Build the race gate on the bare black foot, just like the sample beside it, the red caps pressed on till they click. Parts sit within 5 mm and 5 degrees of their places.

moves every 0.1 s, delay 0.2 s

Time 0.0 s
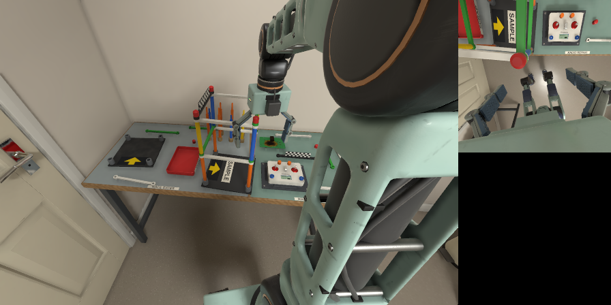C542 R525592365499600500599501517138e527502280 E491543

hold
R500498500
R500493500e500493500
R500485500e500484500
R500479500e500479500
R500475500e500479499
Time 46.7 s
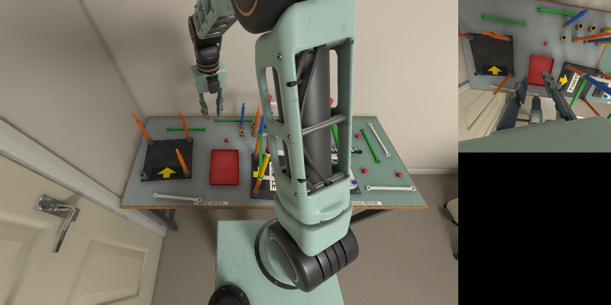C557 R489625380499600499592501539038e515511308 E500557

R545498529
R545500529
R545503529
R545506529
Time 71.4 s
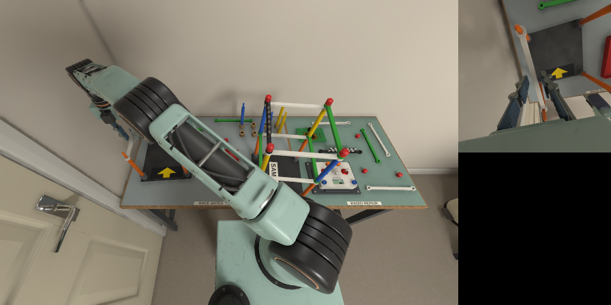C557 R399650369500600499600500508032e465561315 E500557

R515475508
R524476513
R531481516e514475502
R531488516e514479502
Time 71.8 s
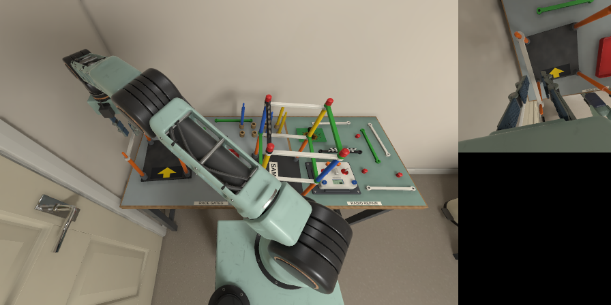C557 R403641372500600499600500508032e469553315 E500557

R525493512e511486503
R516497508
hold
hold
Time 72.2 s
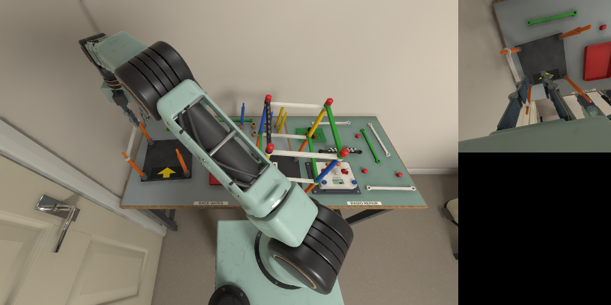C557 R415637378499600499600501508032e474545316 E500557

hold
hold
hold
B501497500
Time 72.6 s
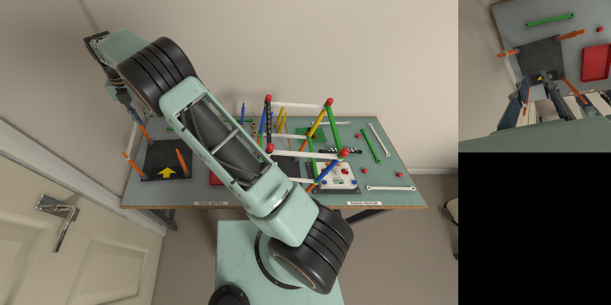C557 R416637378500600499600500508032e474546316 E500557

B502492500
B504487500
B506481500
B507476500
B508472500
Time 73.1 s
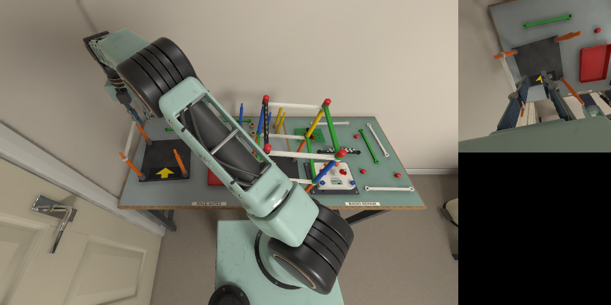C557 R416637378500600499600500508032e475546317 E500557

B509469500
B509467500
B510465500
B510464500
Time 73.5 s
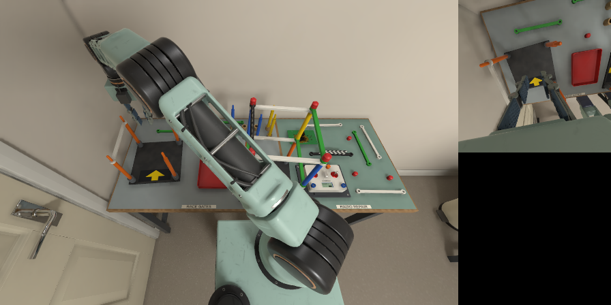C557 R416637378500600499600500508032e476546316 E500557

B510464500
B510466500
B509468500
B508471500
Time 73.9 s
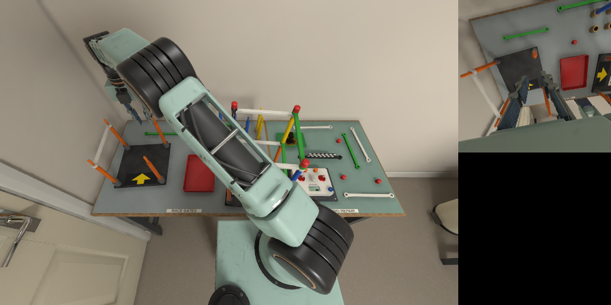C557 R416637378500600499600500508032e475546317 E500557

B507474500
B506478500
B505483500
B504488500
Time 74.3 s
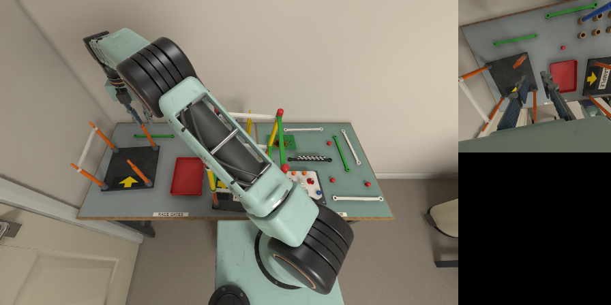C557 R416637378500600499600500508032e475546316 E500557

B502494500
hold
hold
R510499504500503500500
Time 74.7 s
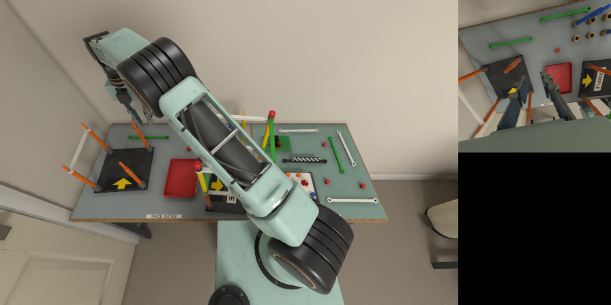C557 R416637378500600499600501508032e473546316 E500557

R523498510500507500500
R536496516500511500500
R545497520500514500500
R549497521500515500500
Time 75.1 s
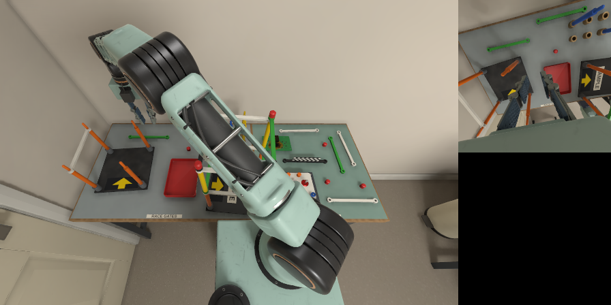C557 R422636381500600499600500501032e478541317 E500557

R551498521500515500500
R550499520500515500500
R551500520500516499500
R552500519500516499500
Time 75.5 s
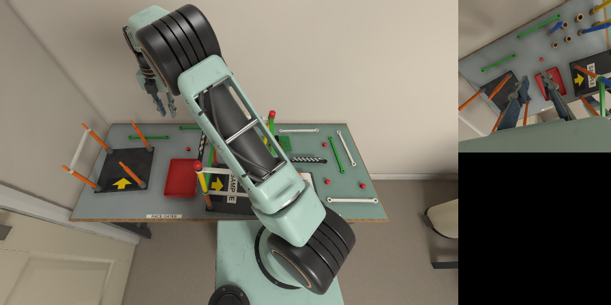C557 R443635390499600499598501479032e487535320 E500557

R551501518500515500500
R550503517500515500500
R551504517500515500500
R552505516500515500500
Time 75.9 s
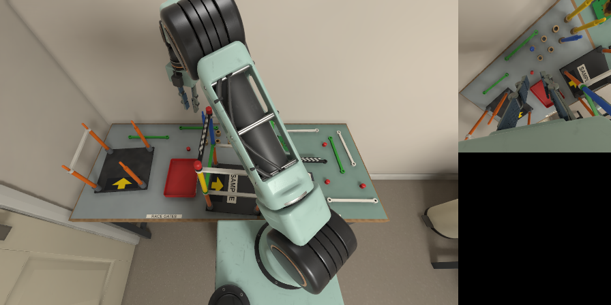C557 R466635398499600499590501457032e495532323 E500557

R552507515500515499500
R551509513500515499500
R551510512500516500500
R552512510500516500500
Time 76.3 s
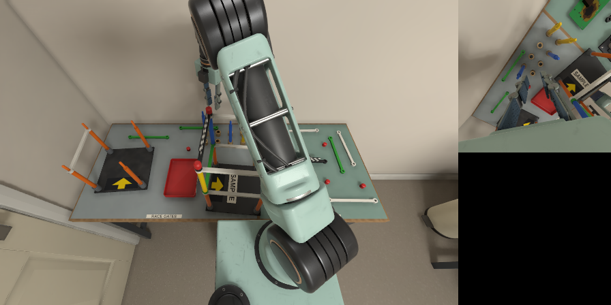C557 R488638405499600499578500437032e503532328 E500557

R553514509500515499500e514507511
R550516508500515500500
R550517508501515500500
R551518506501515499500
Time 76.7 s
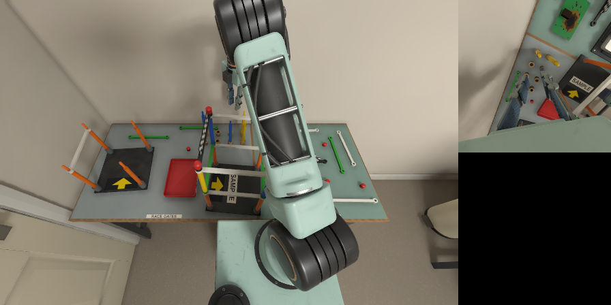C557 R511644410499600499561500420032e510534333 E500557

R551519505500515499500
R550520504500515500500
R550521504500515500500
R550522503500516500500
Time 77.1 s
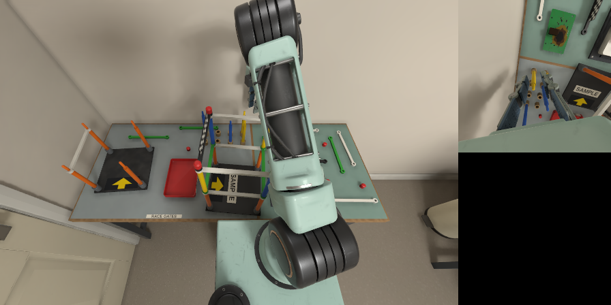C557 R533652413499600500541500409032e520540339 E500557

R548522503501515500500
R549523503501515499500
R549523504500515499500
R549525504500511500500
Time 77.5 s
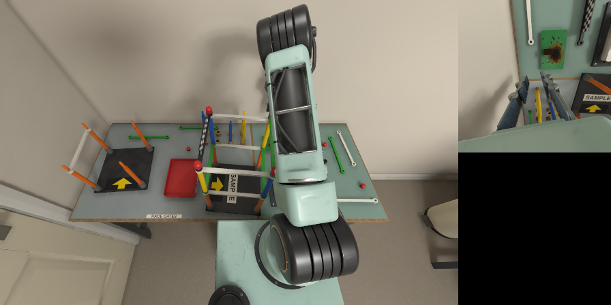C557 R555661414499600500518500402032e530548345 E500557

R548527504501506500500
R544530504
R539533505
R529534503
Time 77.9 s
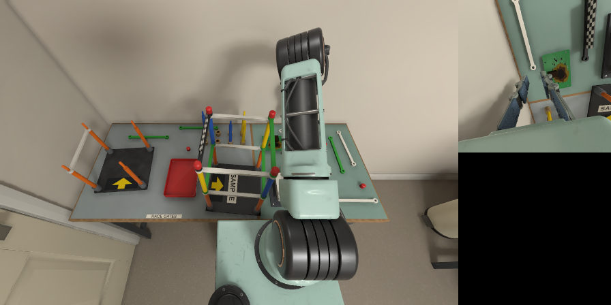C557 R576673416499600500504500400032e543561349 E500557

R518531502
R508524502
R503518501
R501510500
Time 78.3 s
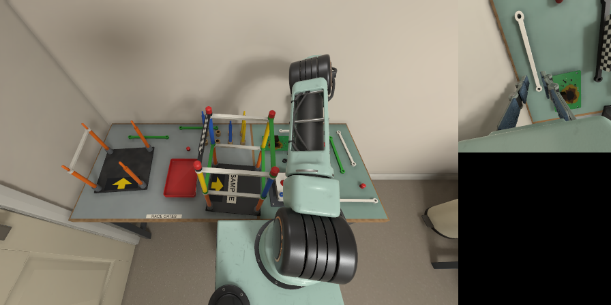C557 R587687417499600500504500400032e551574351 E500557

R500505500
hold
hold
hold
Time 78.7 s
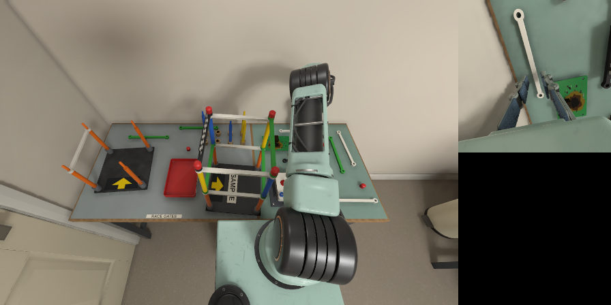C557 R587691417499600500504500400032e551576351 E500557

hold
R500503500
R499505499500501500500
R499506499
R500506499
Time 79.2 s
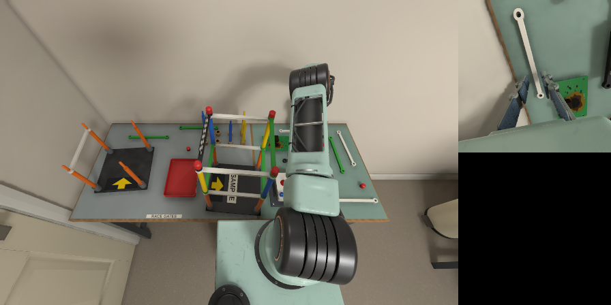C557 R587692417499600500504501400032e551576351 E500557

R500506500
R500505500
R500505500
R500505500
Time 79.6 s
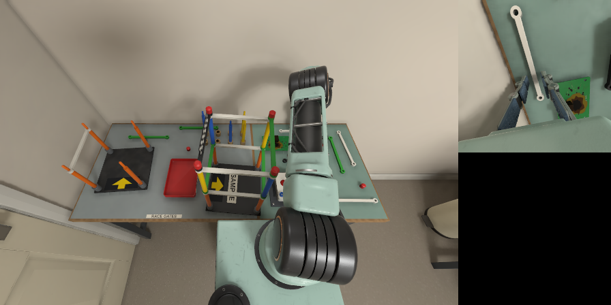C557 R587694417499600500504500400032e551578352 E500557

R500504500
hold
hold
hold
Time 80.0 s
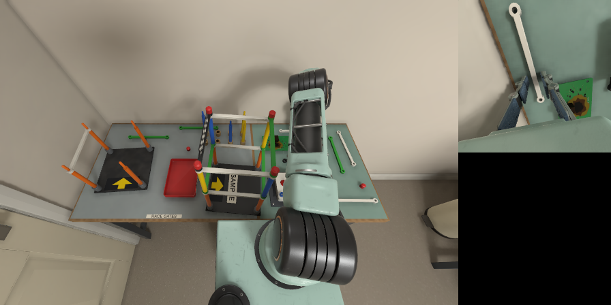C557 R587696417499600500503500400032e552579352 E500557

hold
R500500500500500500468
hold
hold
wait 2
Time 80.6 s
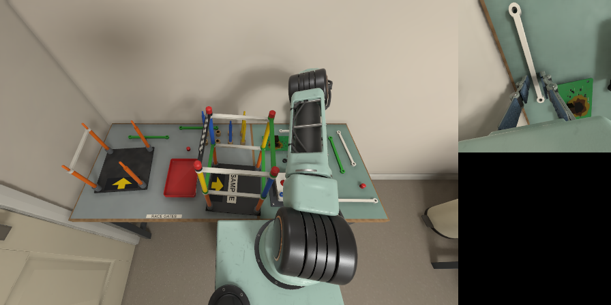C557 R587696417499600500504500400017e552579352 E500557

hold
hold
hold
R499490500
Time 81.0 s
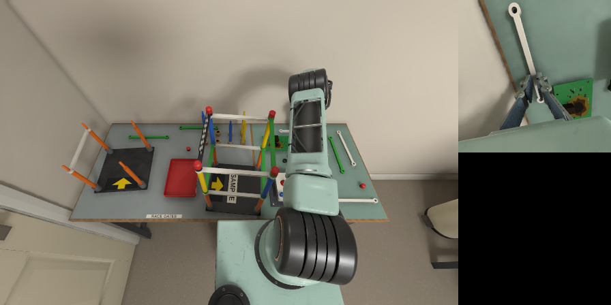C557 R587696417499600500504500400011e552579352 E500557

R497478500
R489465499
R480460497e479464497
R470458495e471462496
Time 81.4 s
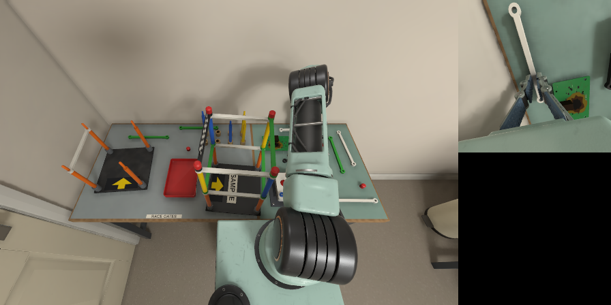C557 R586690417499600501504501400011e549571351 E500557

R464461494e472462492
R460463493e471464490
R459466492
R457468492
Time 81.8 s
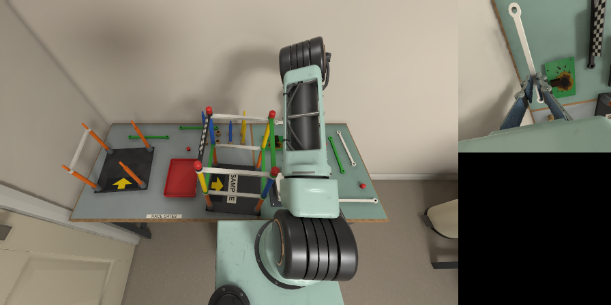C557 R573672415500600501504501400011e537554347 E500557

R457470492
R456471491499497500500
R454473490499493500500
R454475489499490501500
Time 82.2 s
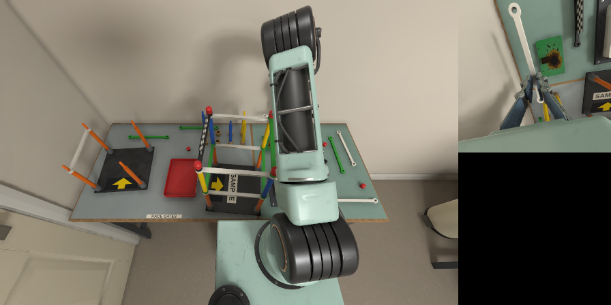C557 R554658411499600501504501400011e524541340 E500557

R453477488499487501500
R452479487499485500500
R451482486499485500500
R451484485499485500500
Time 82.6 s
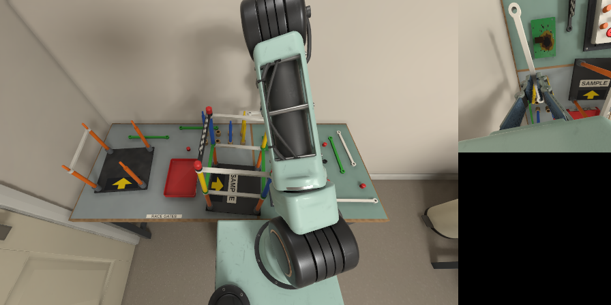C557 R533648406499600500521501402011e515531332 E500557

R452485484500485500500
R451487483500485500500
R450489483499485501500
R451490483499485500500
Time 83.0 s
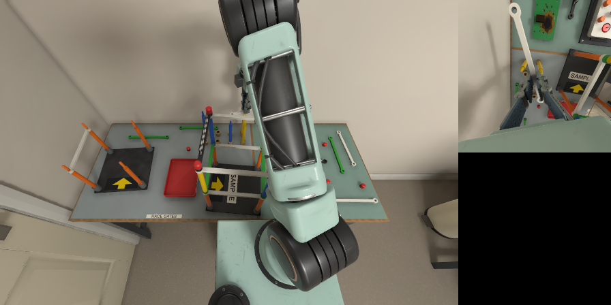C557 R512640399499600500543501410011e507524323 E500557

R450491481500485500500
R449493480500485500500
R451494480499486501500
R451494480499486501500
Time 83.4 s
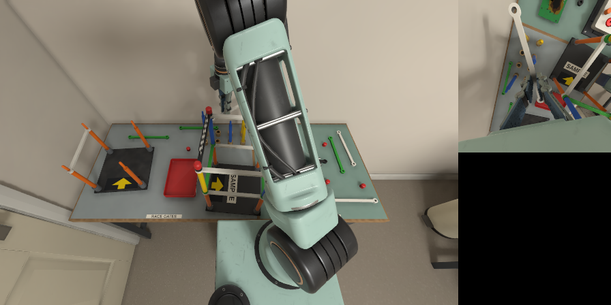C557 R490636391500600500562500422011e501521316 E500557

R451494480500485501500e483499486
R450494479500485500500e482500486
R451495479500485500500
R451495479500485500500
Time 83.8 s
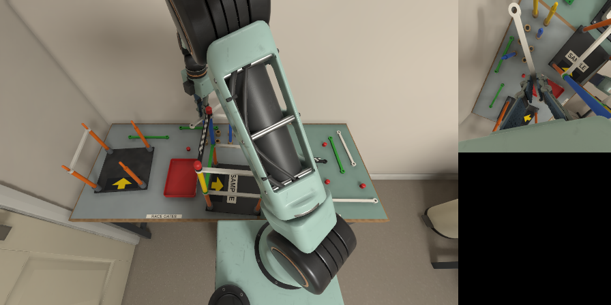C557 R469634382499600499578500437011e494521310 E500557

R451494478500485501500
R451493478500485501500
R451493478500485500500
R452494479500486500500
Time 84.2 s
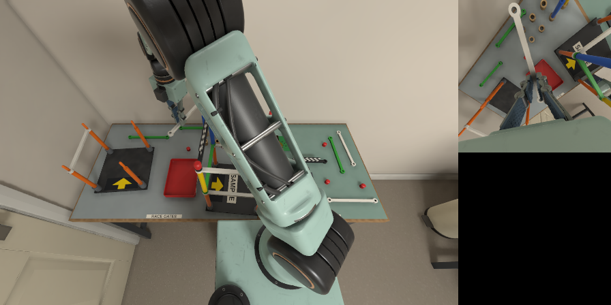C557 R447631372499600499590500457011e488522305 E500557

R451494478500486501500
R452494478500485501500
R452496477500485500500
R452500477500485500500
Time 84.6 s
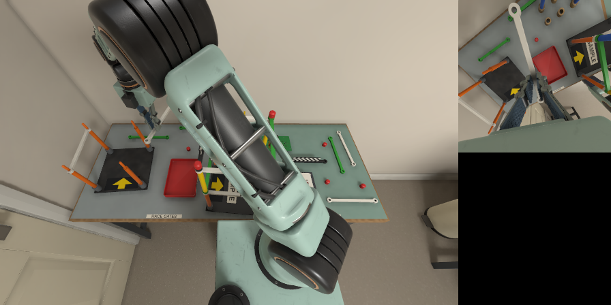C557 R426628362499600499597500478011e480526302 E500557

R453504478500485501500
R463511483500487501500
R474518488500490501500
R486518494500494501500
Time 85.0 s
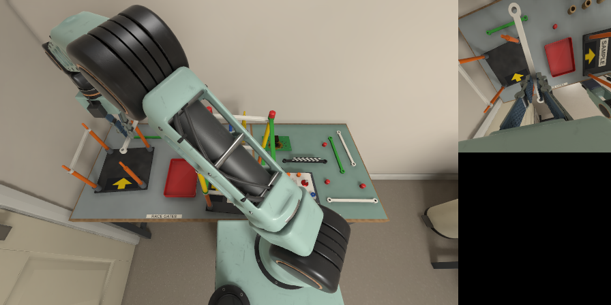C557 R406629353500600499600500500011e471535301 E500557

R494515498500497501500
R499509500
R501506500
hold
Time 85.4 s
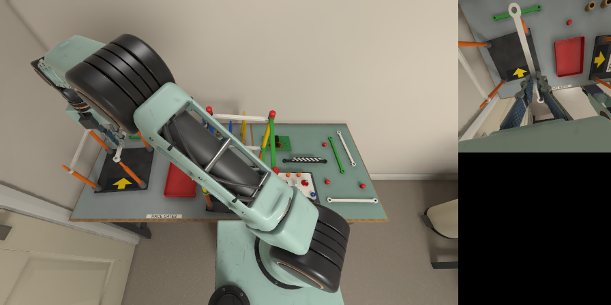C557 R400636350499600499600501509011e468539302 E500557

R500501500
hold
R500501501500500499500
R500500501
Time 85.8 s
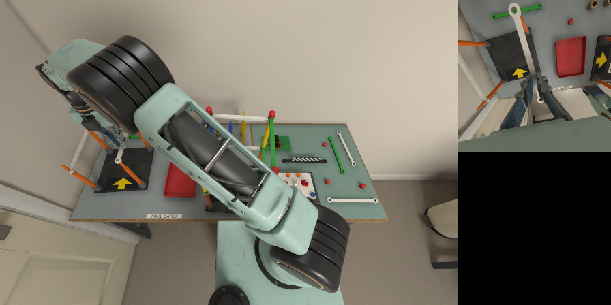C557 R401637350499600499600501509011e468539302 E500557

R500500500
hold
hold
hold
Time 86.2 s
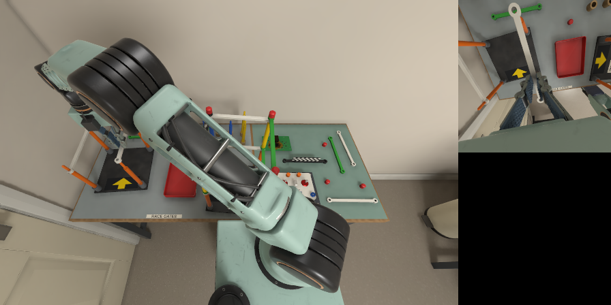C557 R401637350500600499600500509011e468539302 E500557

R501500500
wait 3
R499501500
R499503501
R499504501500501500500
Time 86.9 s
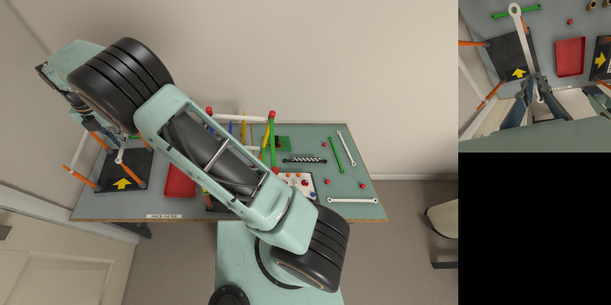C557 R401637350500600499600500509011e468539302 E500557

R500505500
R500506500
R500506500
R500505500
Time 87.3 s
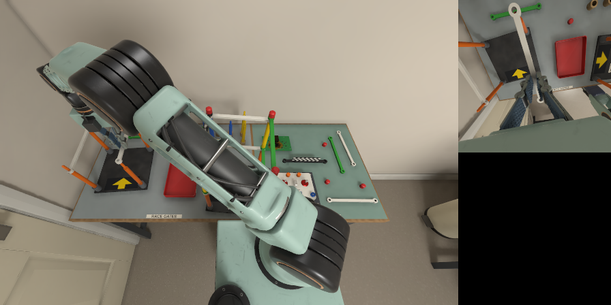C557 R401639350500600499600500508011e468540302 E500557

R500505500
R500505500
R500506500
R500506500
